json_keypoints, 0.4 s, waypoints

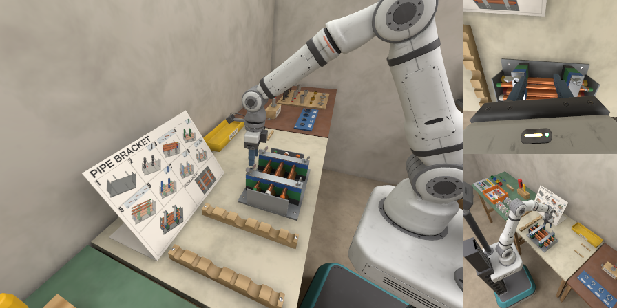R 549 119 118, 1 0 -100, 39 -92 0, 56. Base. Camera 185 661 558, 55 -63 -54, -77 -64 -4
{"arm": {"points": [548.2, 118.4, 238.1, 534.1, 153.7, 118.1, 563.9, 83.6, 118.2]}, "base": [0.0, 0.0, 0.000]}

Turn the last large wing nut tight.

{"arm": {"points": [521.0, 130.0, 237.5, 504.2, 163.1, 117.3, 539.4, 95.9, 117.8]}}
